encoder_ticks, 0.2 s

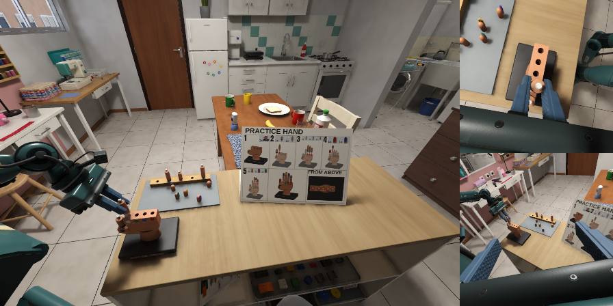R joints 54 68 2 138 -62 67 9, 299 -150 516, 42 84 -35, 90 -43 3, 110. L joints 79 109 -93 118 -64 60 -64, 310 403 181, 23 -46 -86, -89 -45 0, 17. Torso joints 441. Base. Camera 113 27 584, 77 25 -59, 31 -95 0
2667,2821,2068,3620,1341,2816,2149,110,2941,3286,995,3394,1315,2729,1314,17,441,0,0,2048

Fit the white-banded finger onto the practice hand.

2667,2821,2068,3619,1341,2816,2149,110,2936,3282,986,3391,1313,2718,1309,0,441,0,0,2048
